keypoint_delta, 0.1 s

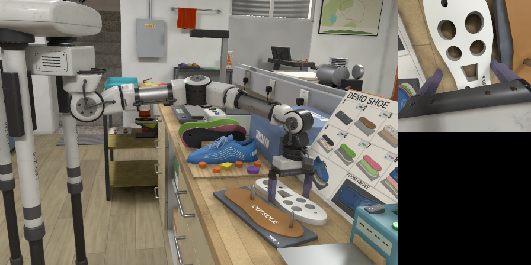R 280 433 898, 0 100 -1, -93 0 -36, 109. Base. Camera 445, 1 27 96, 100 -4 0

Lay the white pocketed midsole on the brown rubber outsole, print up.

R502500501496500498504500501 B500500500
